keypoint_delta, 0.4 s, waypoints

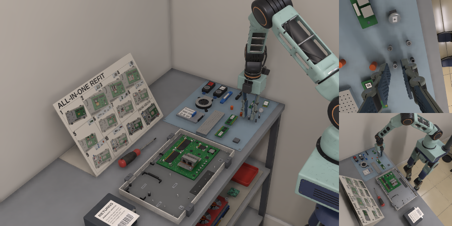R 291 1043 1380, 1 100 0, 83 -1 -56, 22. Base. Camera 1077, -2 60 80, 100 3 0

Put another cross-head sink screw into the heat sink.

R501502500500500501500500501 B500500500
